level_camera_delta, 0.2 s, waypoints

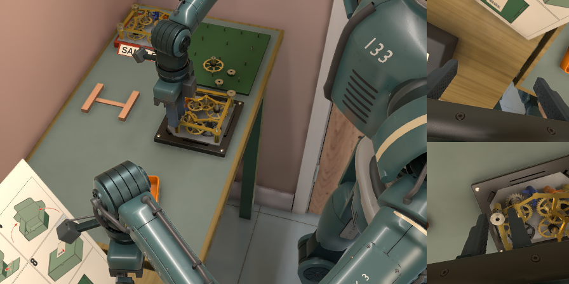R -68 873 886, 2 100 0, 34 0 94, 29. L -113 803 464, 0 100 0, 3 0 100, 110. Base. Camera 940, 1 73 68, 100 -1 0

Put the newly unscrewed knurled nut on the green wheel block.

R500500500502551500500 L500500500 B500500500
